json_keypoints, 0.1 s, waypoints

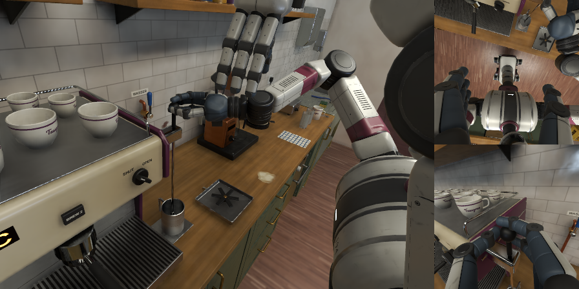R 623 -87 506, 92 36 -13, 37 -93 1, 25, tips 0 -19 144, 23 -8 139, 0 23 146, -23 13 146. L 386 43 676, 0 0 -100, 0 -100 0, 126, tips 0 76 145, 23 -74 147, 0 -74 147, -23 -74 147. Camera 276 436 774, 32 -79 -52, -90 -43 11
{"right": {"points": [512.6, -130.7, 521.5, 615.2, -66.5, 505.8, 631.6, -108.2, 506.3], "thumb": [0.0, -19.4, 143.9], "index": [23.0, -7.6, 139.2], "middle": [0.0, 23.0, 146.1], "ring": [-23.0, 13.4, 146.1]}, "left": {"points": [386.1, 42.8, 796.0, 386.4, -30.5, 676.1, 386.4, 115.6, 675.9], "thumb": [0.0, 75.8, 144.9], "index": [23.0, -74.1, 146.5], "middle": [0.0, -74.1, 146.5], "ring": [-23.0, -74.1, 146.5]}}

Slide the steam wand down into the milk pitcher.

{"right": {"points": [513.2, -132.9, 516.6, 617.8, -74.3, 499.9, 629.7, -104.3, 500.0], "thumb": [0.0, -19.5, 143.9], "index": [23.0, -6.9, 139.4]}, "left": {"points": [387.1, 41.8, 795.9, 387.2, -31.3, 675.9, 387.2, 114.8, 675.8]}}
